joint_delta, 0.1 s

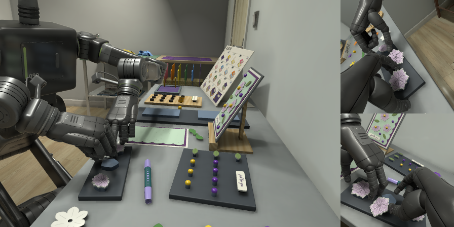R joints 69 54 -58 98 93 -46 0, 565 -162 54, 1 42 -91, 78 56 27, 12, tips 15 27 124, 15 65 125, 6 43 74, -10 40 66, -21 39 59. L joints 83 18 -74 91 71 -60 5, 523 -76 25, 3 -5 -100, -42 90 -6, 68, tips 15 -6 125, 24 -88 126, 6 -89 126, -10 -40 66, -22 -39 59. Torso joints 180. Base. Camera 956 -508 325, -50 80 -32, 84 54 3

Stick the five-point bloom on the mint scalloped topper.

R449532508542519597458499t500500500i500500500m500500499r500500500l500500500 L499495495491503495498502t500499500i500500500m500494501r500500500l500500500 B500500500
